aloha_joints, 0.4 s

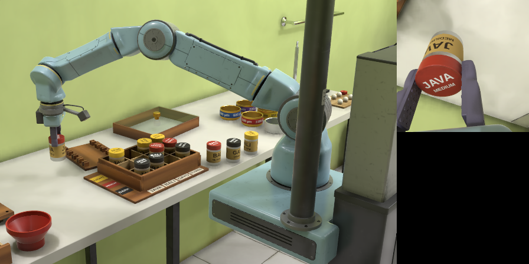R joints -21 63 14 54 -35 75 -32, 671 311 875, 0 0 -100, -71 71 0, 43. Torso joints 517. Base. Camera -591 1124 1453, 62 -70 -35, -74 -67 1
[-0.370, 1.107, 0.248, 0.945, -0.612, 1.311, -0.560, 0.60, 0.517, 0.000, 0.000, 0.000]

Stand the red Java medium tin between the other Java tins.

[-0.286, 0.854, 0.305, 1.326, -0.592, 1.177, -0.470, 0.48, 0.518, 0.000, 0.000, 0.000]
